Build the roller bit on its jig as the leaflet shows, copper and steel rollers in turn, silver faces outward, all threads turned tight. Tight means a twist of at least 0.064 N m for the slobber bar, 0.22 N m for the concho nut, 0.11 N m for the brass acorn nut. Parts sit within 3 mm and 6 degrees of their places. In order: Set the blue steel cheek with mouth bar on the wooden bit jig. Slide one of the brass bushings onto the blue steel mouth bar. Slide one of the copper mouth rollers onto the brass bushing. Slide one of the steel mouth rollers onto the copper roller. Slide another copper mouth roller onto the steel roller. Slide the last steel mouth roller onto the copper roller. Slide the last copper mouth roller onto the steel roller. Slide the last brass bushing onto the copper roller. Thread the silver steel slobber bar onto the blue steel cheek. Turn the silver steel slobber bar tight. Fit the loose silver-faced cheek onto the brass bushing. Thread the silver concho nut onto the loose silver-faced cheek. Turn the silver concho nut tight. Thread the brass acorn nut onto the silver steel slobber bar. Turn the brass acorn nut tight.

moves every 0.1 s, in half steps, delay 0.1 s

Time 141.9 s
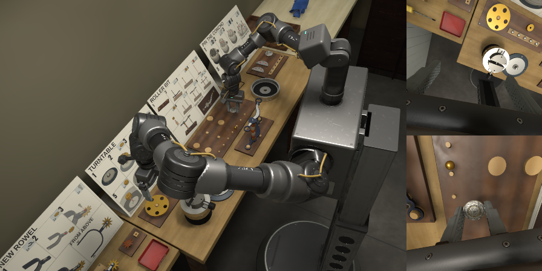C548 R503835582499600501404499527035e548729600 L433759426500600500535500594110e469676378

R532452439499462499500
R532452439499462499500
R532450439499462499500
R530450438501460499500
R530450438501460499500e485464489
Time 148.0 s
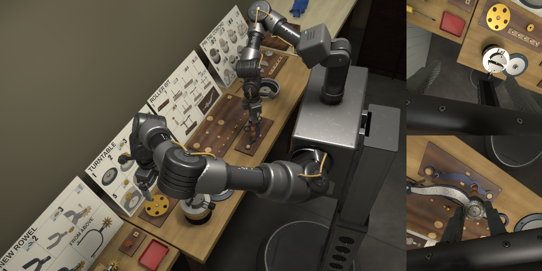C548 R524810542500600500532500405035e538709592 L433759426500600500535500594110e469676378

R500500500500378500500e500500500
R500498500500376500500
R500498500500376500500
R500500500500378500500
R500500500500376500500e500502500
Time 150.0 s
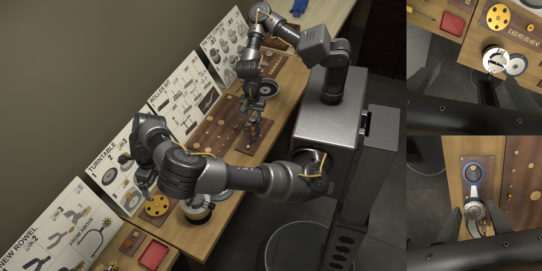C548 R523811542500600500402500522045e538712593 L432759426500600500535500594110e469676378

R501500501500392500460e501502499
R501500501500468500460
R500500500500556500460
R500500500500612500464e497496497
R500500500500622500500
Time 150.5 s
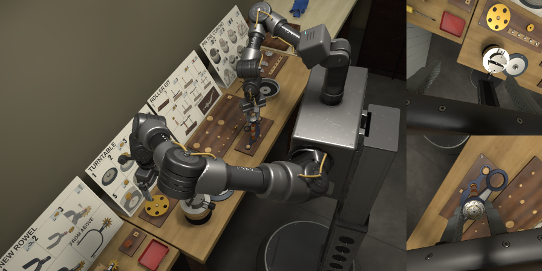C548 R524811543499600500403499475035e539712593 L432759426500600500535500594110e469676378

R499500499500622500500
R499500499500622500500e497500497
R499500499499626501500
R499500499499624501500e498494496
R499500499499624501500
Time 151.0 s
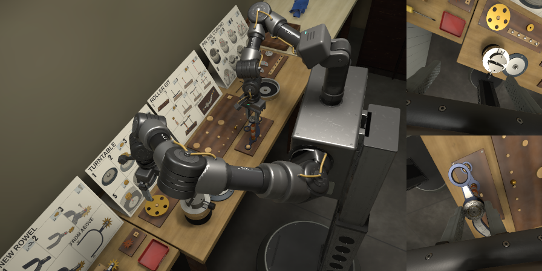C548 R524811543500600500429500571035e538712593 L433759426500600500535500594110e469676378

R500500500500622500500
R500500500500624500500
R500500500500626500500e497496497
R500500500501626501500
R500500500501624501500
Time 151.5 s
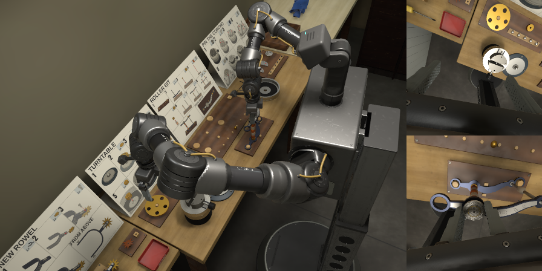C548 R524811542500600500536500593035e538711592 L432759426500600500535500594110e469675378

R500500500500622500500e500498500
R499500501500622500500
R499498501500624500500
R499498501500624503500e500496497
R500498500500624503500
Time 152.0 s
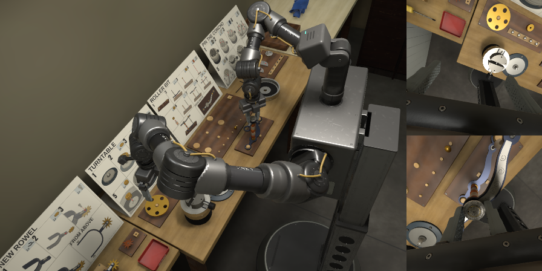C548 R524811542500600500596499526035e538711592 L432759426500600500535500594110e469676378

R500498500501624501500
R500498500500624500500
R500498500499624501500e500494497
R500498500499624501500
R500498500501616501500
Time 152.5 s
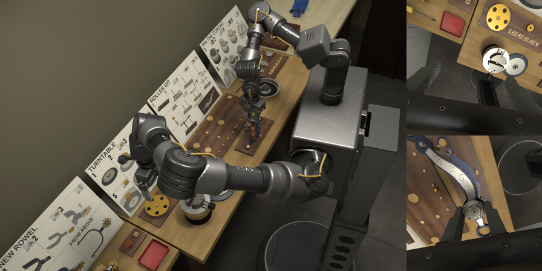C548 R524811542500600500571500429035e538710592 L432759426500600500535500594110e469676378

R500498500500578500500
R500498500500532500500
hold
hold
hold
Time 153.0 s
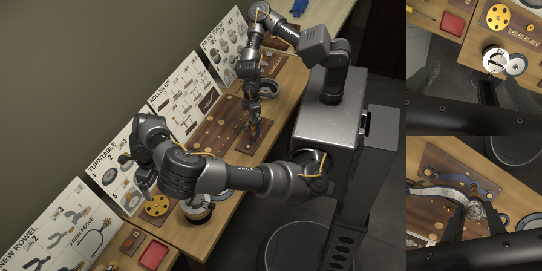C548 R523811542500600500523500403035e538710592 L432759426500600500535500594110e469676378

hold
hold
R501496499
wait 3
R501496499501454501510
R501496499500408500500e500494500
R500496500500380500500
R500498500500378500500
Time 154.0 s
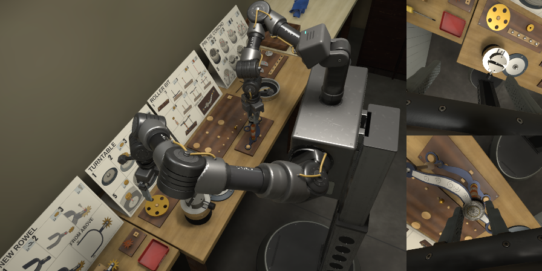C548 R524811542500600500558500419044e538710592 L432759426500600500535500594110e469676378

R501500501500376500500
R501500501500376500500e498500496
R501500501501378501500
R500500500501376501500
R500500500501376499500
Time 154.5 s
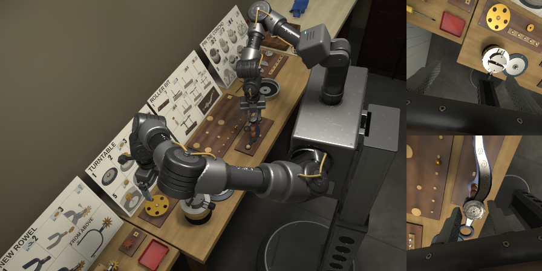C548 R524811542500600500600500509045e538710592 L432759426500600500535500594110e469676378

R500500500501376499500e496498496
R500500500500378500500
R500500500500376500500
R500500500500376500500
R501500499500376500500e500500500
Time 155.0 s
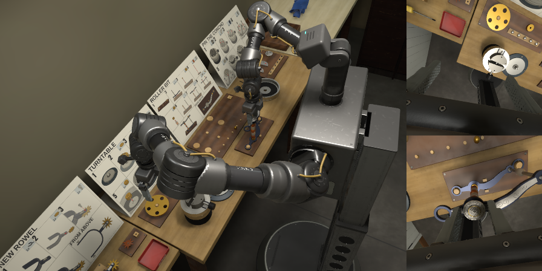C548 R524811542500600501542499591045e538711592 L432759426500600500535500594110e469676378

R500500500500376500500
R500500500500376500500
R500500500500376500500e503502503
R500500500500378500500
R500498500500376500500
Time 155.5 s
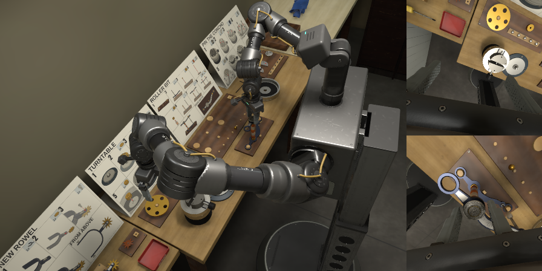C548 R523811542499600500434499575045e538711593 L432759426500600500535500594110e469676378

R501500499500376500500e501502501
R501500499501376499500
R500500500501378499500
R500498500500378500500e503498503
R501500501500392500460
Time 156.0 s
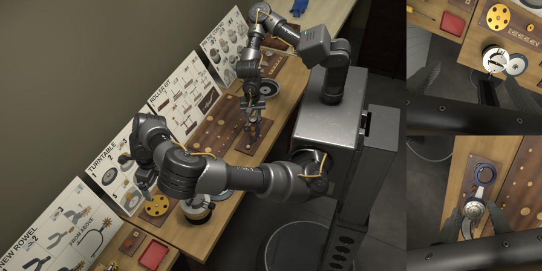C548 R524811542500600500400500491045e538712593 L432759426500600500535500594110e469676378

R501500501500470500460
R500500500500556500460
R500500500500610500500e499496499
R500500500500624500500
R500500500500624500500
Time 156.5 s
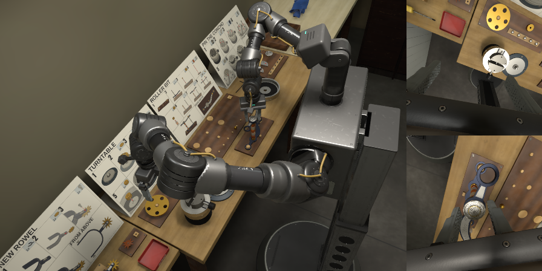C548 R524811543500600500400500506045e539712593 L433759426500600500535500594110e469676378

R500498500499624501500e500496497
R500500500499622501490
R500500500500622500490
R500500500500624500490
R500500500501624501500e494496495
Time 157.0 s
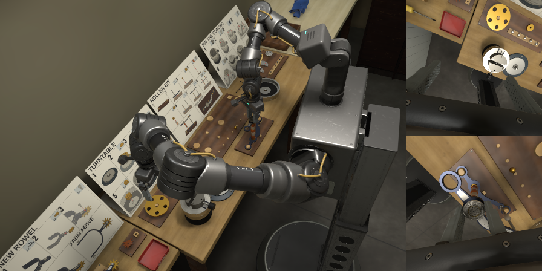C548 R524811542500600500454500589035e539711593 L433759426500600500535500594110e469676378

R500500500500624500500
R500500500500624500500
R500500500500624500500e499496499
R500500500500624500500
R500498500500626500500
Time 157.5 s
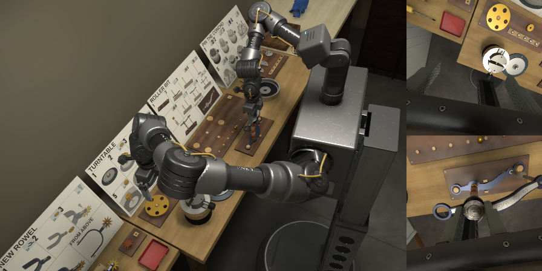C548 R524811542500600500563500578035e538710592 L433759426500600500535500594110e469676378

R500498500500626500500e497496494
R501498499500622500500
R501498499500622500500
R501498499500624500500
R500498500500622500500e500496500
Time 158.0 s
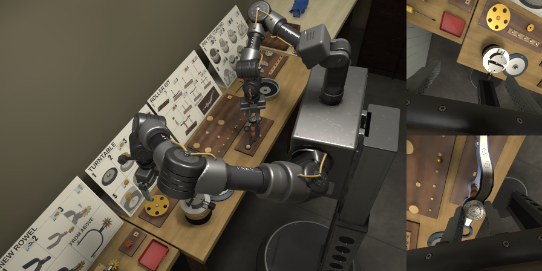C548 R524811542500600500600500495035e538710592 L432759426500600500535500594110e469676378

R500498500500624500500
R500498500500624500500
R501498499501622501500e497496497
R501498499501614501500
R500498500500578500500
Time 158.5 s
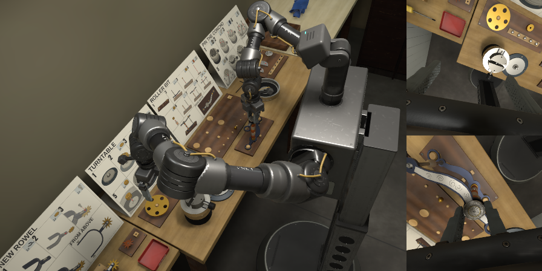C548 R524811542500600500546500411035e538710592 L432759426500600500535500594110e469676378

R500498500500536500500
hold
hold
hold
R500498500500452500510e497494494
R500498500500406500500
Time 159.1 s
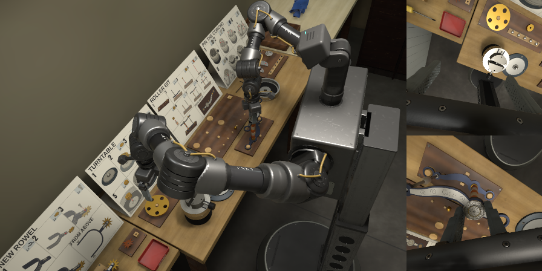C548 R524811542500600500523500403035e538710592 L432759426500600500535500594110e469676378

R500498500500380500500
R501498499500378500500
R500500500500376500500e497500497
R500500500501376501500
R500500500501376501500
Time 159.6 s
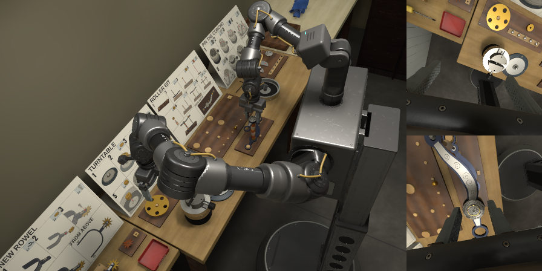C548 R524811542500600500591500458045e538710592 L433759426500600500535500594110e469676378

R501500499500378500500e501502501
R500500500501376499500
R501500501500376500500
R500500500500376500500e500500500
R500500500500376500500
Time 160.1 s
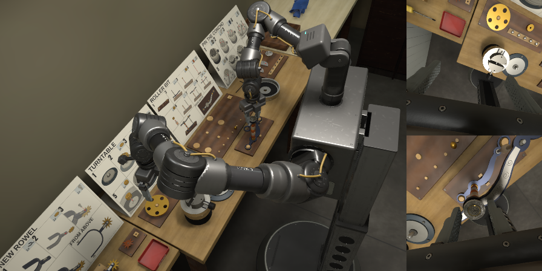C548 R524811542500600501582500558045e538711592 L432759426500600500535500594110e469676378

R500500500500376500500
R500500500500376500500
R500500500500378500500e501498501
R500500500500376500500
R500500500500378500500
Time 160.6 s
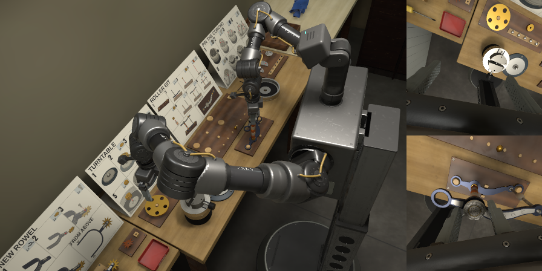C548 R524811542500600500490500600045e538711593 L432759426500600500535500594110e469676378

R500500500500376500500
R500500500500376500500e501498501
R500500500500376500500
R500498500500376500500
R501498499500378500500
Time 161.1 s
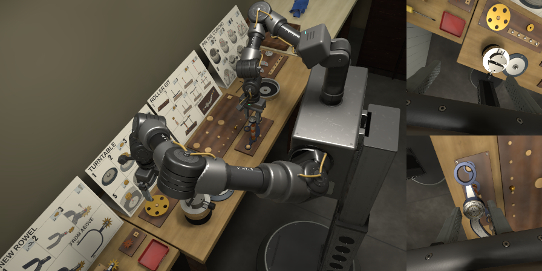C548 R523811542500600500409500542045e539711593 L433759426500600500535500594110e469676378

R501500499500376500500e500502500
R501500501501390501460
R500500500501468501460
R500500500500556500460
R500500500499610499462e497498494
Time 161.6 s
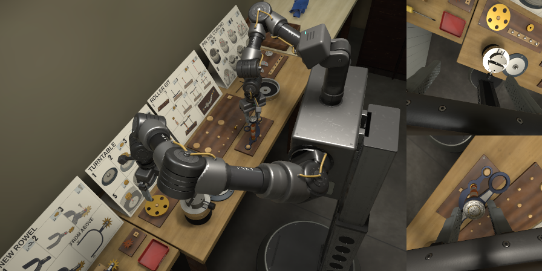C548 R524811542499600500408499460038e539712593 L432759426500600500535500594110e469676378

R500500500500622500500
R500500500500624500500
R500500500500626500500e497496497
R500500500500624500500
R500500500500624500500
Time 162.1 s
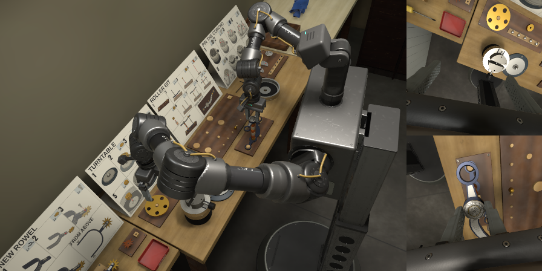C548 R524811542499600501417499555035e538712593 L432759426500600500535500594110e469676378

R500500500499622501500e501496501
R500500500499624501500
R501500499499624501500
R501500499500624500500
R501500499500622500500e499496501
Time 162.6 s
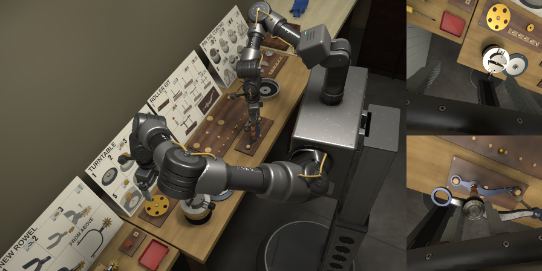C548 R524811542499600501506499600035e538711593 L433759426500600500535500594110e469676378

R500500500499624501500
R501500499499624501500e501494501
R501500499499622501500
R500500500499622501500
R500500500499624501500e501496501
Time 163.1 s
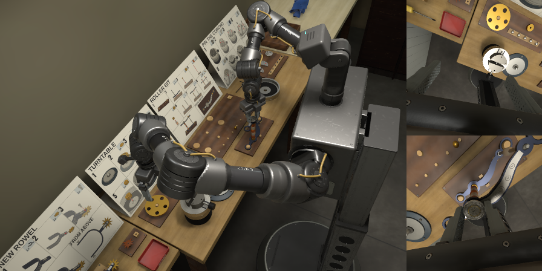C548 R524811542500600501589500545035e538710592 L433759426500600500535500594110e469676378

R499500499499624501500
R499500499499622501500
R499500499499622501500e503496503
R499500499499624501500
R500500500500624500500
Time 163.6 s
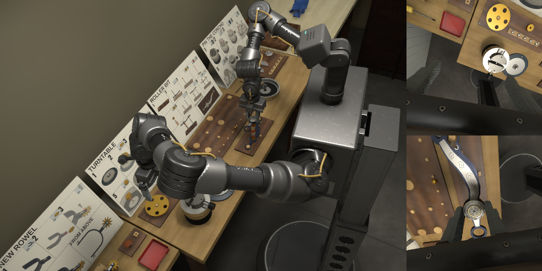C548 R524811542500600500584500445035e538710592 L433759426500600500535500594110e469676378

R500500500501616501500
R500500500501576501500
R500498500501534501500
hold
hold
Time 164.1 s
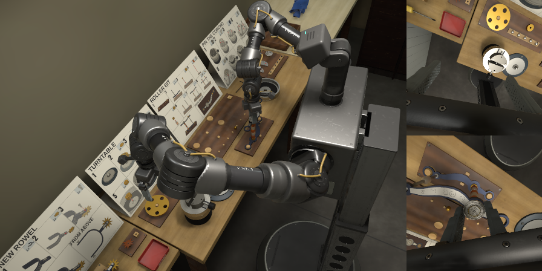C548 R524811542500600500523500403035e538710593 L433759426500600500535500594110e469676378

R500498500500454500510e497494494
R500498500501406501500
R500498500501380501500
R500500500501376501500
R500502500501376499500e497500500
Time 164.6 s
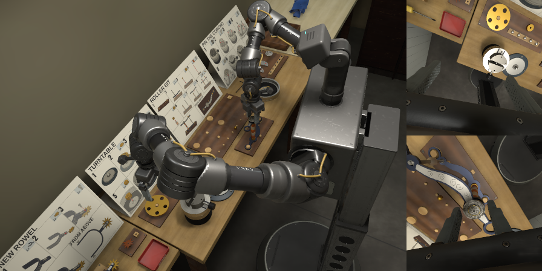C548 R524811542500600500574500432045e538710593 L432759426500600500535500594110e469676378

R500502500501376499500
R500500500501376499500
R500498500500376500500e500500497
R500498500500376500500
R500500500500376500500
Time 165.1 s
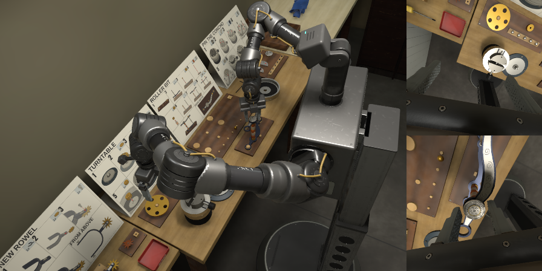C548 R523811542500600500595500530045e538710592 L432759426500600500535500594110e469676378

R500500500500376500500e500502500
R500500500500378500500
R500500500500378500500
R501500499500376500500e501502501
R503500500500376500500
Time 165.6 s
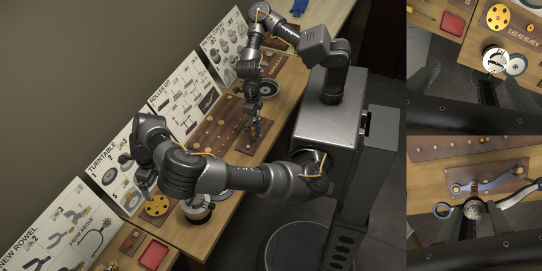C548 R523811542500600500532500595045e538711592 L432759426500600500535500594110e469676378

R500500500500376500500
R500500500500376500500e501500501
R500500500500376500500
R500500500500378500500
R500500500500378500500
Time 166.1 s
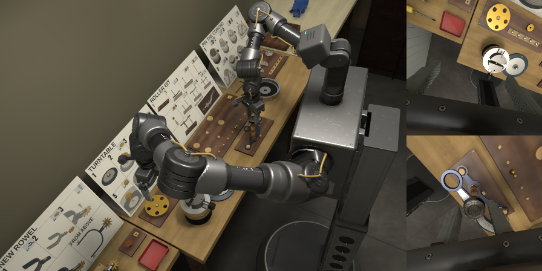C548 R524811542499600500426499568045e539711593 L432759426500600500535500594110e469676378

R500500500500378500500e498500496
R501500501501376499500
R500500500501376499500
R501498499500392500460
R500500500500470500460
